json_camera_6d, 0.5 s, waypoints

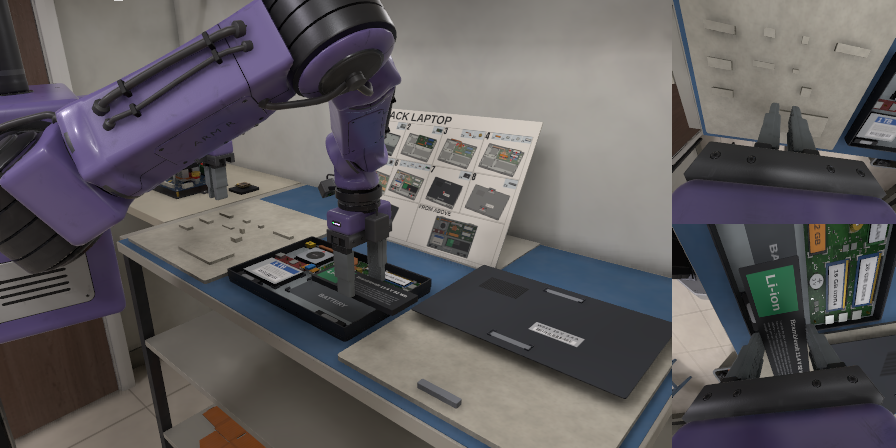R 41 88 820, 5 94 34, 72 -27 64, 59. L -265 -70 1171, 4 94 35, 69 23 -68, 16. Base. Camera 445, -4 -94 -35
{"right": {"position": [0.041, 0.088, 0.820], "rotation": [-0.695, -0.214, 0.686, 0.717, -0.271, 0.642], "gripper": 0.059}, "left": {"position": [-0.265, -0.070, 1.171], "rotation": [0.720, -0.271, 0.638, 0.692, 0.229, -0.684], "gripper": 0.016}, "base": [0.000, 0.000, 0.000]}

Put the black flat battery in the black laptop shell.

{"right": {"position": [-0.008, 0.094, 0.886], "rotation": [-0.691, -0.221, 0.688, 0.721, -0.268, 0.639], "gripper": 0.049}, "left": {"position": [-0.266, -0.070, 1.171], "rotation": [0.720, -0.270, 0.639, 0.692, 0.227, -0.685], "gripper": 0.016}, "base": [0.000, 0.000, 0.000]}
